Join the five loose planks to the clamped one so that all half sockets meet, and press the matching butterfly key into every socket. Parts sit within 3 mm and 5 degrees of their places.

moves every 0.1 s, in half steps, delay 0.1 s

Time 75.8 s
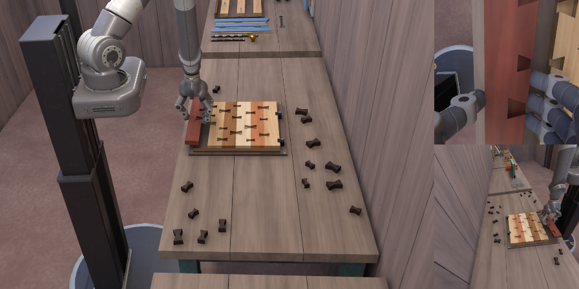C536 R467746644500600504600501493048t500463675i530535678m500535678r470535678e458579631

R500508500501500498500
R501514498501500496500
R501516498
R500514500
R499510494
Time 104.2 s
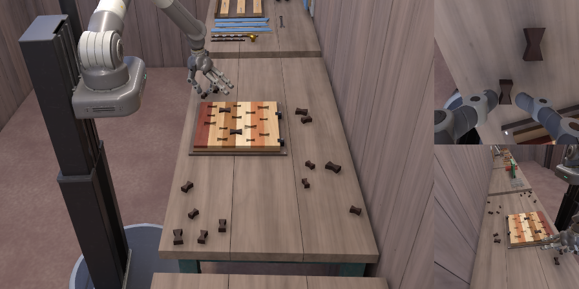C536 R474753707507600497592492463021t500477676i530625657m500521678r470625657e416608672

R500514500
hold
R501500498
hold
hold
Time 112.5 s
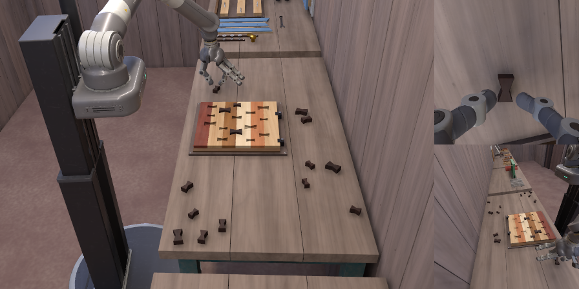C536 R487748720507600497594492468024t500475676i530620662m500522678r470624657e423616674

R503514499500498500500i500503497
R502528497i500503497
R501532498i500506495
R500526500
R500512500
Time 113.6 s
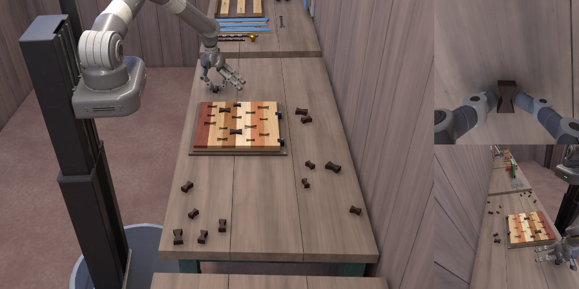C536 R488754719507600497595492469018t500478676i530624657m500520678r470624657e424621674

Rt500505500m500496500
Rt500505500m500496500
Rt500505500m500496500
Rt500501499m500498499
Rt500504498i500498501m500493497r500497503
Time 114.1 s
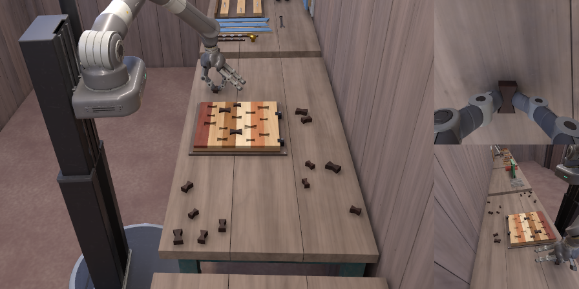C536 R488754719507600497595492469010t500483676i530624657m500516678r470624657e424621674

Rt500507497i500494505m500488495r500493506
R499496497t500508497i500492506m500488495r500493506
R499478494500504500500t500508497i500492506m500488496r500492506
R499456487500512500500t500508497i500492506r500492506
R497448462500530500500i500492505r500492506
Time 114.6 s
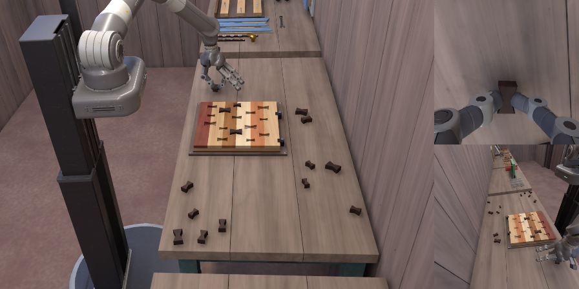C536 R488750718507600497593492465007t500484676i530615665m500515677r470615665e423616674

R495452439500548500500i500492505r500492505
R494468426500560500500i500492505m500488495r500492505
R494484422499564502500i500492505r500492505
R494496422499564502500i500492505r500492505
R494500422497564501500i500492504e478492500
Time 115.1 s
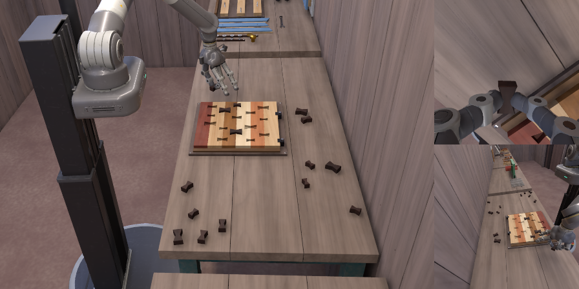C536 R486742699505600495561493421007t500484676i530603672m500515677r470603673e417606671

R494500419497566501500i500493504r500497502e478496500
R493502421498564499500
R494502426500560500500i500496502
R494502433499554502500r500501499
R497506447497542501500
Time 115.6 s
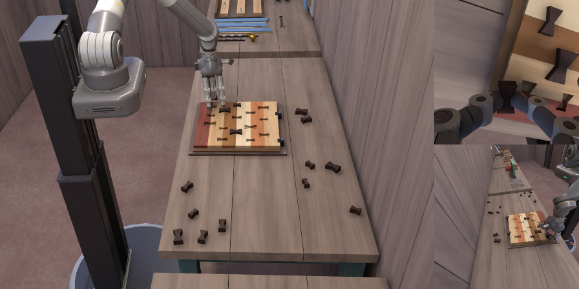C536 R484743678500600493507493400007t500484676i530595676m500515677r470600675e415604671

R497508465498528499500
R498506482500514500500r500498500
hold
Rr500496502
Rr500496502
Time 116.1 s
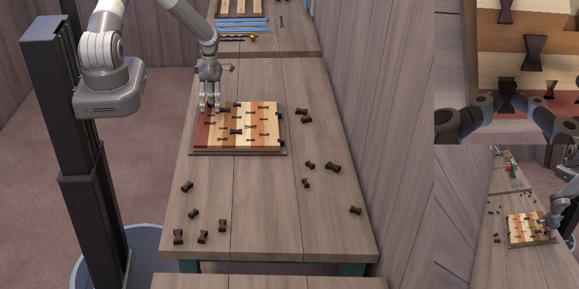C536 R483744673500600493493493401007t500484676i530594677m500515677r470598675e415604671

hold
R501506498
R503512499
R503512499
R500510500
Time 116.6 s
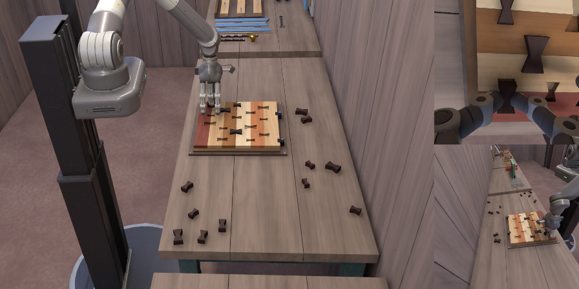C536 R484746673499600492494492401007t500484676i530594677m500515677r470595676e416606671

R498508499
R500506500
R500504500
R500502500
hold
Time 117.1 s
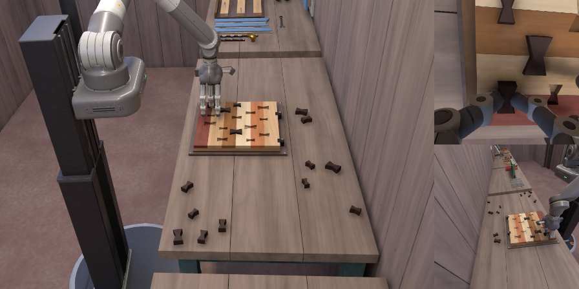C536 R483747673500600492494492400007t500484675i530594677m500515677r470595676e416606672

hold
Rt500504499m500494498
Rt500499500m500499500
Rt500498500m500501500
Rt500497500m500502500
Rt500496500m500503499
Rt500493500i500509496m500505499r500508496
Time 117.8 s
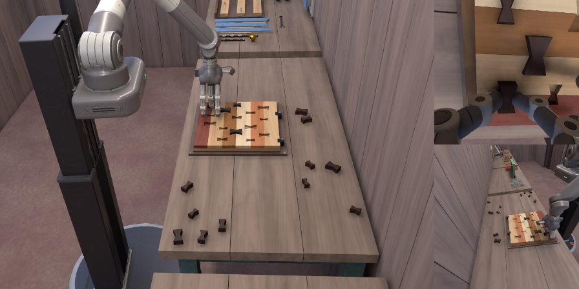C536 R483747673500600492494492400011t500483675i530594677m500517678r470595676e416606672

Rt500492501i500517491m500505500r500517491
Rt500492501i500519489m500503501r500523486
R500494500t500493501i500516490r500516489
R499486497t500494501i500513490r500512491
R499480490t500499501i500511491r500508493
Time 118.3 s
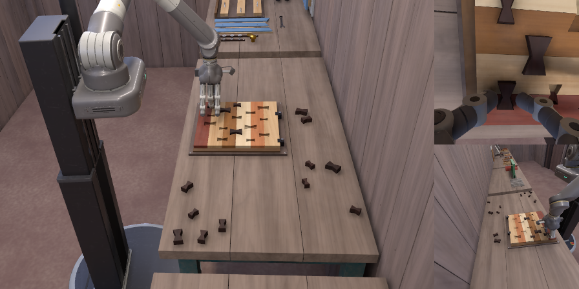C536 R483746673500600492494492400024t500475676i530615665m500522678r470617664e416605671

R501478481t500502500r500506495
R499484476
R499494473i500502498r500505496
R498504477
R499510490i500501499r500503497
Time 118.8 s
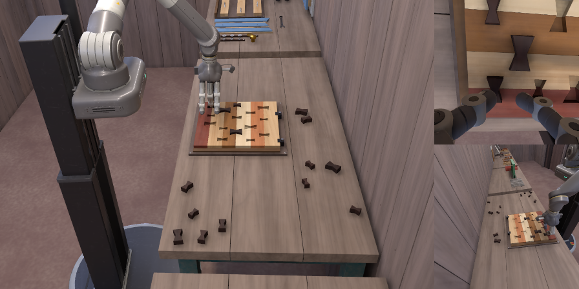C536 R483743667500600492494492400023t500475676i530624658m500522678r470623658e417601669

R499512497
R500510500
R500506500
hold
hold
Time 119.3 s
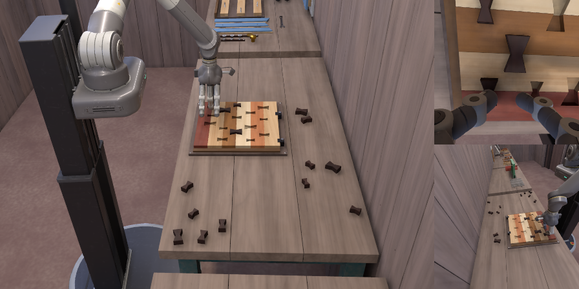C536 R483745667500600493494493400022t500476675i530625657m500522678r470625657e417602670

R511492488497504501500
R526482472497508501500e511496498
R551484448500516500500e538498494
R573492426500522500500e565504488
R585498415500524500500e581512482
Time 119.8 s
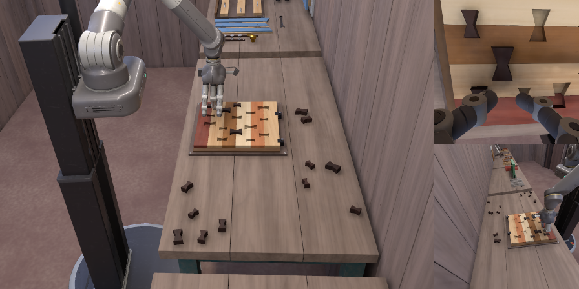C536 R491742659499600492485492402022t500476676i530625657m500522678r470625657e426602668

R587500412500524500500e586516478
R587498412500526500500e586518475
R587498412500526500500e585524473
R587500412500526500500e583526469
R589500410501526498500e582526463
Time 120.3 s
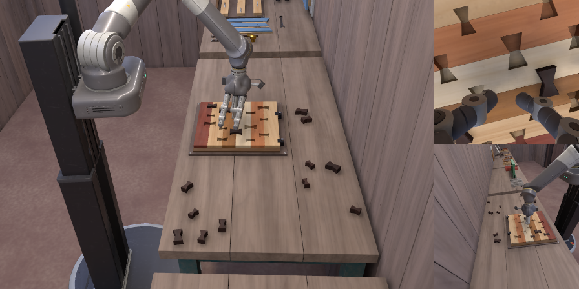C536 R515742634496600492461492408022t500476676i530625657m500522678r470625657e449608660

R587500412501524498500
R587500412500524500500
R587498412498526499500
R587500412499526497500
R586500413501526498500
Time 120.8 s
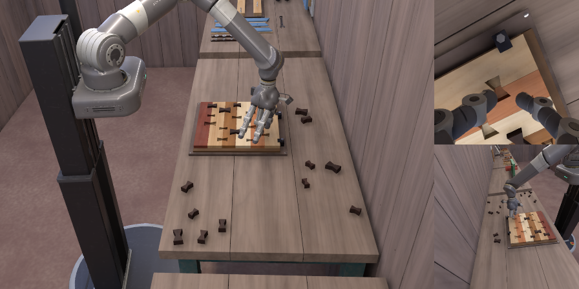C536 R539742609495600493440491420022t500476676i530625657m500522678r470625657e471617646

R586498410501526498500
R587500409499524497500
R587502412499524497500
R584506417501524498500
R574514424501522498500
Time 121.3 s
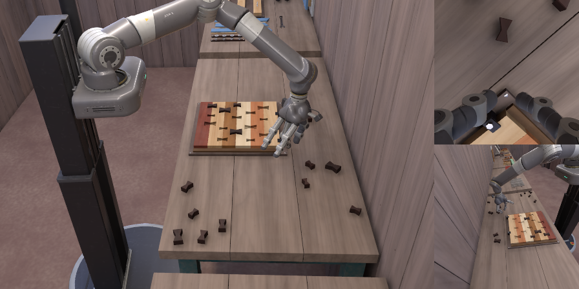C536 R562742585493600495423492437022t500476676i530625657m500522678r470625657e489630624

R553524446501516498500
R530530469499508497500
R514520490499504497500
hold
R500500500
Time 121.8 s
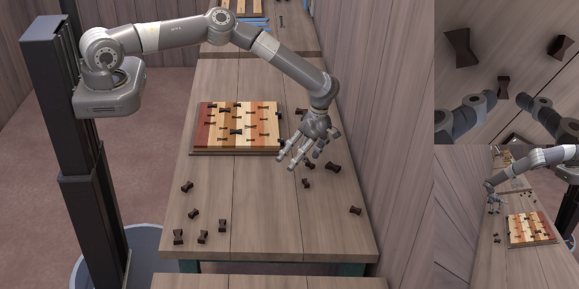C536 R573748574493600496416492446022t500476676i530625657m500522678r470625657e495639613

hold
R500502500
R502514501
R500528500500498500500e501524498
R500532500
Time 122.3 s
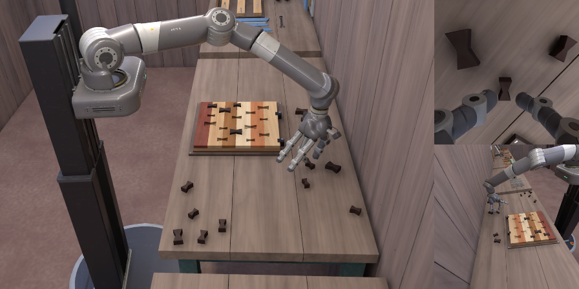C536 R573750574493600496416492446022t500476676i530625657m500522678r470625657e495641613

R500526500
R500514500
hold
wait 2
Rt500505500m500495500
R500498500
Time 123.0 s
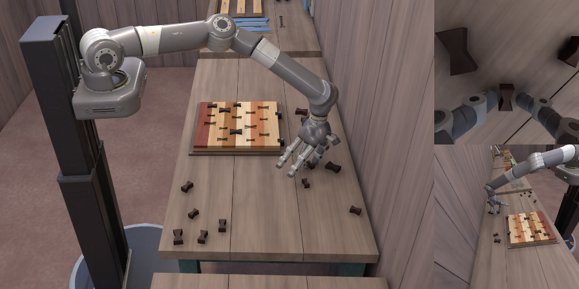C536 R573755574493600496417492445022t500476676i530625657m500522678r470625657e495644612

Rm500495500
Rt500505500m500494500
Rt500505500m500495500
Rm500494500
Rt500502500m500498500
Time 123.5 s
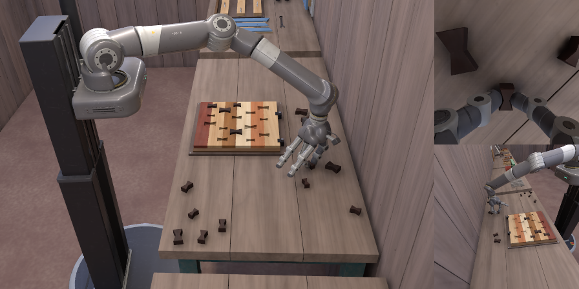C536 R573754574493600496417492445008t500483676i530625657m500514679r470625657e495644612

Rt500502499i500499501m500494498r500499501
Rt500505497i500494506m500490495r500493506
Rt500508496i500493506m500486493
R499486502i500493506m500487494r500492506
R497462505500498500500t500508497i500492506r500492506
R487442523500492500500i500492506r500492506
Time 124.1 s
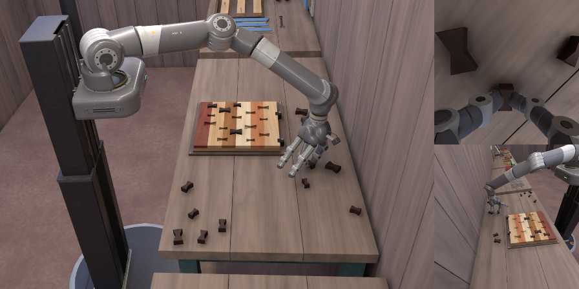C536 R573752574493600496417492445005t500484675i530618663m500512678r470617663e494641614

R474434550500482500500i500492506r500492505
R461444577500472500500i500492505r500492505
R448468597499464502500i500492505r500492505e451450585
R442490606499460502500r500492505
R444498607499458502500i500493504r500492505
